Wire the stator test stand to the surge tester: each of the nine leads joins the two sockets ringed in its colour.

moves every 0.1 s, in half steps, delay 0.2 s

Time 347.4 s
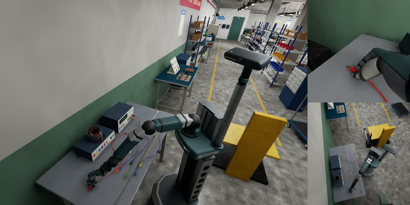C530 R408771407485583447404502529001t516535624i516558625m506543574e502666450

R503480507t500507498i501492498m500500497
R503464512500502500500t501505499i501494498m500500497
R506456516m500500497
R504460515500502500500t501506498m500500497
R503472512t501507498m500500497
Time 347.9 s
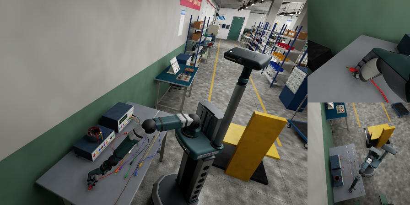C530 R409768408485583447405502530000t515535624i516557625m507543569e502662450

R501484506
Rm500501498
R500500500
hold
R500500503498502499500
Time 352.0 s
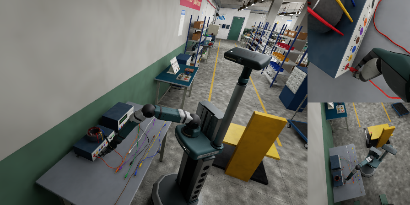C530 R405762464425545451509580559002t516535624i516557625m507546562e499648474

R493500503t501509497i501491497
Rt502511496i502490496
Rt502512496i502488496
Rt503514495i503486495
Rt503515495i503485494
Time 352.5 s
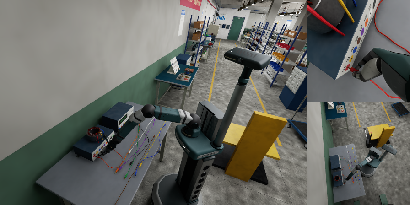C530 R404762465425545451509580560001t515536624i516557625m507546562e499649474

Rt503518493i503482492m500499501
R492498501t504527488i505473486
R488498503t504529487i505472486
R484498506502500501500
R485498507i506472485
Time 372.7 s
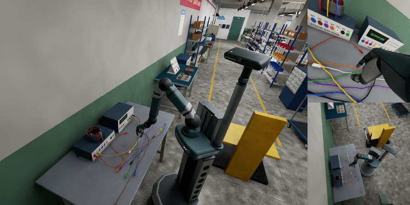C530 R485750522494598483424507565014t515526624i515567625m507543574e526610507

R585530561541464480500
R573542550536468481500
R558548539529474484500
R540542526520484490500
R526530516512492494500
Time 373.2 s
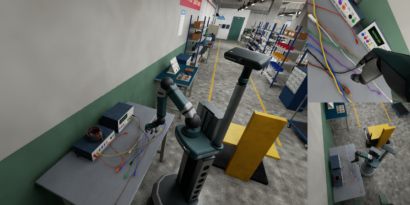C530 R507755538509598519408500539014t515526624i515567625m507543574e530615521

R511516508
R505506503
hold
hold
hold
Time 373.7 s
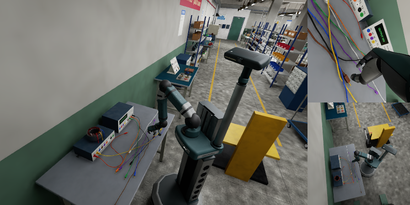C530 R513762543512595530405502532014t515526624i515567625m507543574e528623527

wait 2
R511504508500504500500t500504500i500496500
R526512516501506498500
R530524519503508500500i500496500
R529532518503506500500t500507499i501494499m500500499
R513534512503502500500t500501500i500499500m499500500
R498530506503498500500t500509497i501490497m500500499
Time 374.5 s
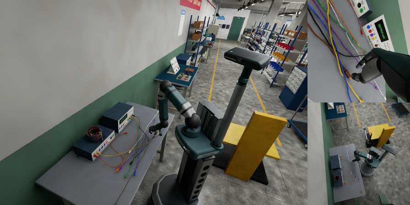C530 R517764545513594530406502535009t516530624i515564625m507543574e530625531

R486520495503494500500t500499500i500501500m500500501
R483512486501490498500t499497501i499503501
R485508480501490498500t502495502
R490508480
R493506485500496500500t508499501
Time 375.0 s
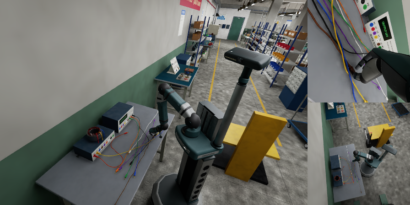C530 R517770546513594532406502533005t511532623i516560624m506543574e527632533

Rt502501500
hold
Rt501502500
hold
hold
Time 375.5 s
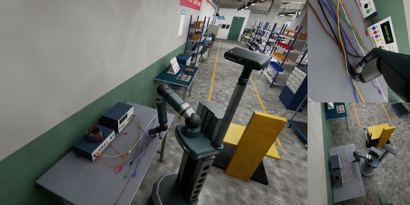C530 R515771543512594533404502529008t515530625i515562625m506543575e525633532

Rt499500500i500501500
hold
hold
R502500501500502500500
hold
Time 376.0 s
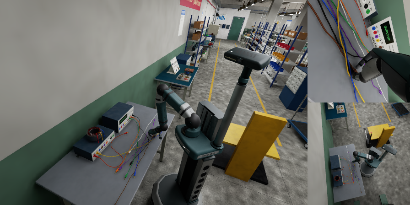C530 R515771543512594533404502529007t515531625i515562625m506543575e525633532

R502502504
R502502504500502500500t500506500i500496501
R502502504
R502502504t500506500i500495500
Rt500506499i501492499
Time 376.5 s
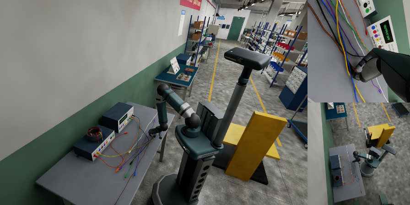C530 R516771543512594533405502531004t515533625i515561626m506543575e525633532

Rt500504499i501493498m500500499
R503504502t501510497i502488496m500500497
Rt502516494i503482493
R502502504t502518493i503482493m500500497
Rt502518493i503481493m500500497
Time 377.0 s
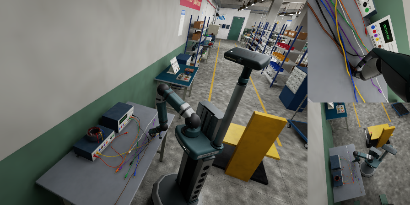C530 R516771544512594533405502531000t515536625i516558626m506544573e526633533

R501494498m500500497
R500482493m500500497
R497466488500496500500t502515495i503483494m500500497
R496456482500494500500t501510497i502488496m500500497
R494460484t501508498i502490497m500500497
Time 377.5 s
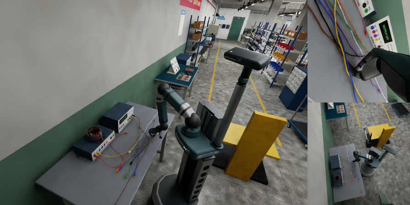C530 R516769543512594533405502531000t515537624i516558626m506544569e526632532

R495472489500498500500m500500497
R497486493500498500500t501509497m500500497
Rm500501498
hold
hold
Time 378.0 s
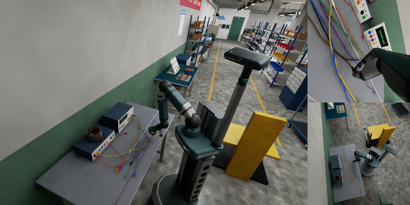C530 R515761540511594533404502527000t515536625i516558626m507544564e528623527

R493488507502494494500
R482476514504484488500
R467462526510472480500t502510497
R453456535511462474500
R439460547514456470500
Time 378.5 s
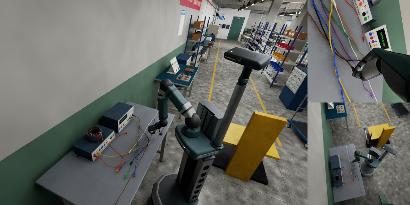C530 R513758542514592536402507520000t515536625i516558626m507545563e529619525

R432472554512454469500
R426488558512454469500t501511497i501489496
R425496560511452471500t502513496i502487495m500500499
R425502560511452471500t502515495i502485495
R424502561510450473500t502517494i503484494
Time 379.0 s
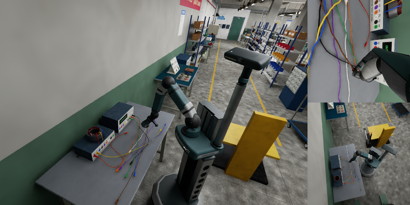C530 R496751556519582553407532484000t515536625i516557626m507545563e532612519

R426502562510450473500t502518493i503483493
R426502562509450474500t502519493i503482492
R426504562509450474500
R427510561507448476500t502518494
R432520554506450477500
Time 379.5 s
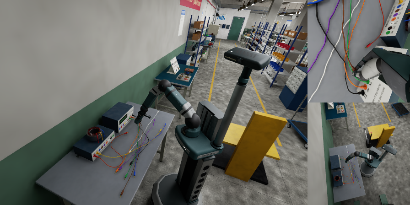C530 R477751573512573567432555452000t516537624i516557626m507545563e527620523

R437528546504454481500
R447534533503464485500
R458536524503472490500
R472530515501484496500
R483520507501492498500
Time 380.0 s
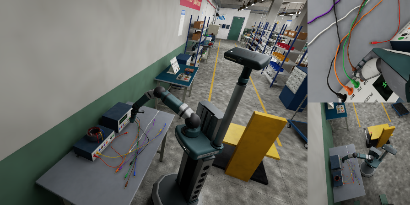C530 R460757584497570572466567434000t516537625i516557626m507545563e519638528

R492508501t501513496i502487496
Rt501508497i502491497
R500500500t501509497
hold
Ri501490497
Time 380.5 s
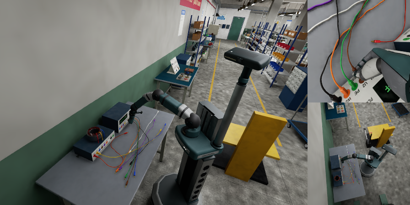C530 R457761586494569572471568433000t515536625i516558626m507545563e517645529

hold
hold
hold
R498500503503492500500
R494500505506486499500
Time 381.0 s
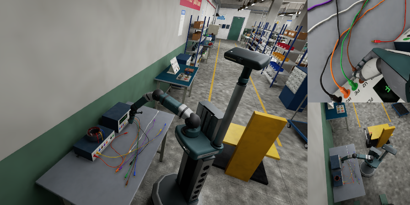C530 R457761586494569572470568433000t515536624i516558626m507545562e517645529

R491500506504488501500
R489500505
R488500506
R487500505
R489500505
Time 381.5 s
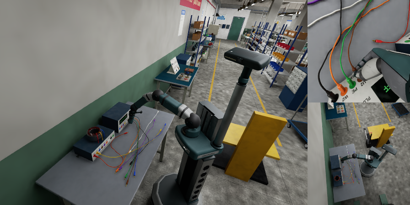C530 R455761587489567573475570433000t515536624i516558626m507545562e517646529

R489500505
hold
Ri502489496
R496498502t500512497i502487496
Rt500513496i502486495
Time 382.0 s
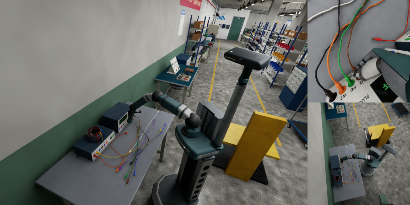C530 R453761588489567573475569432000t516536625i516558626m507545562e516648529

Rt500515495i502485495
Rt501517494i503483493
Rt501523491i504476490m500500501
R495498504t504537480i508463478m500500502
R492498504t506547469i510453466m500500501
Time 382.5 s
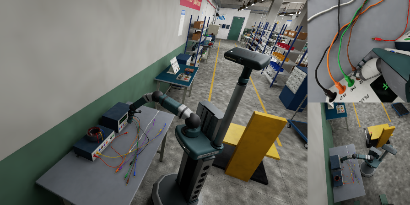C530 R453761588489567573475569432000t516537625i516558626m507545562e516648529

R488500506t507547468i510453465
R488500506i511453464m500500499
R487498508t507544470i512451463
R484498508t506542472
R483498510
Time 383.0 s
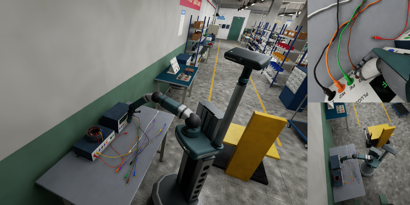C530 R451761589489568573475569432000t516542623i516560626m507545563e516650529

R480498510
R482496512t503540474i512448462
R482496512t504541471i512449464
R482496512
R483494510
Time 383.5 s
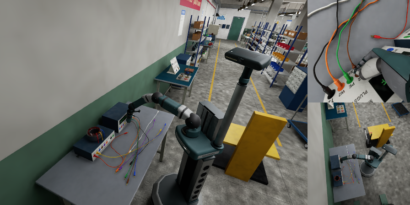C530 R450761590490568573476569432000t520544622i516562626m507545563e515652529

hold
hold
hold
R489496505t500530481i509456476
R493496503t499511495i502483495
R496496502t500499500i500501500
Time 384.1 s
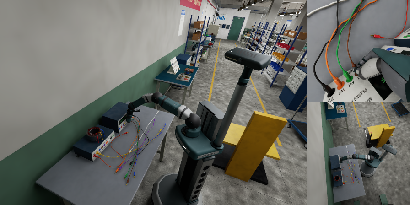C530 R450760590490568572477569432000t523546621i516564627m507545563e515652529

R502496501t500497500i500504500
R512498497500502503500t500496500i500505500
R525500489t496490502i500501499m500499505
R532506486500502500500t494489502i500499498m500498507
R532510486500500500500t493497502i500490499m500499510
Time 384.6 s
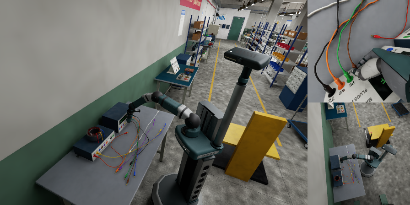C530 R451760590489567573475569433000t523541622i515569627m507545563e516649529

R523508492t495501501i500493499
R512502497i500495500
Rt499503500i500494500
Rt500503500i501495500
R500498500t500503501i501494500
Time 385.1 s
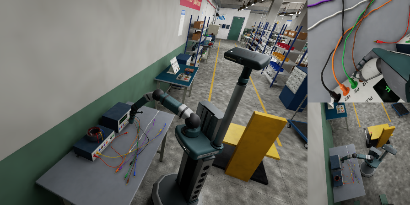C530 R457761587489567573475570433001t515536624i515561626m507543574e517645529

R497498500t500503500i501493499
R496498502t500504500i501494500
R492498504t500506500i501493499
R484498508i500496499
R477498511t500506499i500498499
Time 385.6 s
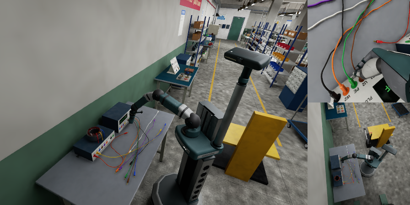C530 R457761588490567573475570433000t515540625i516555626m507543574e517645529

R473496513t500508497i502488497
R472496515t500520491i504477491m500500498
R472498515t501531484i506466482m500500497
R480502510t501530484i506465481m500500497
Rm500500497
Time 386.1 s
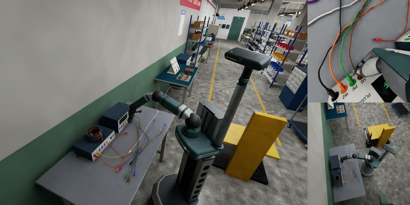C530 R454761589490568573476569432000t518545624i517553626m507543573e516648529

Rm500500497
R482498512m500500497
Rm500500497
Rm500500497
R483498510t500529484i506467481
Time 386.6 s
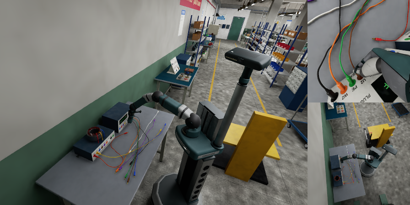C530 R454761588490568573476569432000t519545624i517552626m507543568e516649529

R489498509t499520490i504476488m500500501
R495496507t497500497i500495496m500500505
R497496505t496487500i498509499m500499507
R499496502t496484501i498511499m499500506
R501492496t497484502i498512500m500500502
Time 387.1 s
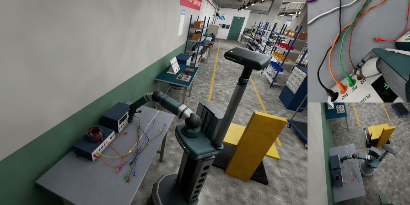C530 R454761588490568573475569432000t518543623i517554625m507543569e516648529

R504488488t499493501i498511501m500501502
R510480475t500499500i498509501
R517468466499504502500i499504501
R529458457498516506500i500498500
R537456445495530511500t500501500i501496500
